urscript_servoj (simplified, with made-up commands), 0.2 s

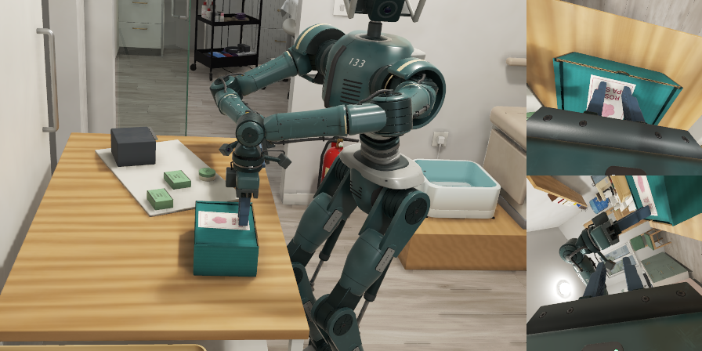R joints 65 16 -85 99 -20 -16 10, 474 189 1043, 41 91 0, -22 10 -97, 30. L joints 101 41 -111 73 -78 79 5, 560 289 949, 1 -1 -100, 41 91 -1, 28. Torso joints 395. Base. Camera 1203 1447 1639, -47 -79 -40, -87 48 8
right: servoj([1.1346, 0.2768, -1.4874, 1.7244, -0.3569, -0.2789, 0.1801])
right: rq_move(185)
left: servoj([1.7556, 0.7233, -1.9306, 1.2817, -1.3590, 1.3747, 0.0929])
left: rq_move(190)
set_torso([0.395])
set_base([0.000, 0.000, 0.0000])

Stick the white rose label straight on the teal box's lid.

left: servoj([1.8117, 0.7442, -1.9075, 1.2864, -1.3393, 1.4431, 0.0789])
left: rq_move(139)
